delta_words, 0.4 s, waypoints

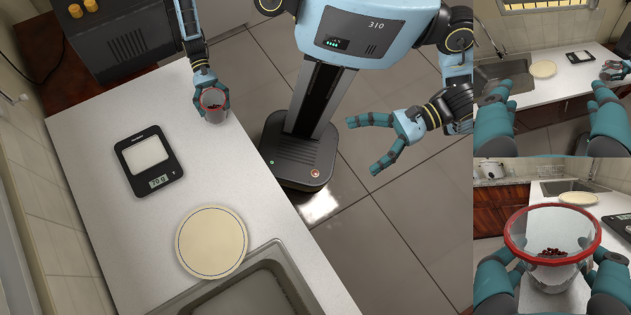R -77 936 551, 32 38 -87, -94 2 -34, 71, tips 19 -43 131, 19 44 131, -19 45 131, -19 -44 131. L 303 697 308, -86 44 -26, -27 5 96, 112, tips 19 66 131, 19 -66 131, -19 -66 131, -19 66 131. Camera 1895, 0 93 37, 100 0 0

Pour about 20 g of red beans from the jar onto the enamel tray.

R left 46 up 38 near 49 tipaway 3 cw 7 tipright 14 close 14t500516499i500474497m500472497r500526497 L right 0 tipaway 0
